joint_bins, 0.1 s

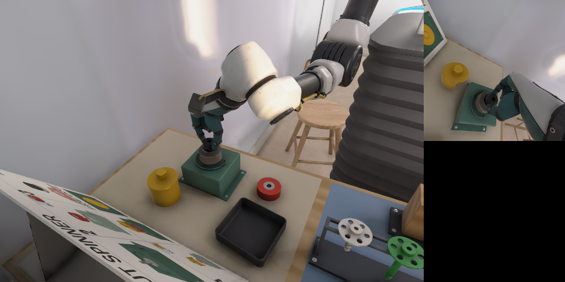R joints 36 1 68 -37 -104 86, 527 -342 119, 0 1 -100, -10 -99 -1, 12, tips 16 28 124, 15 67 125, 7 43 70, -10 40 62, -21 40 56. Torso joints 398. Base. Camera 861 -9 486, -57 -55 -61, -65 76 -8

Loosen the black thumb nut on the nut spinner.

117 132 148 142 144 90 0 128 128 128 128 128 128 128 128 127 128 128 127 128 128 128 128 128 128 128
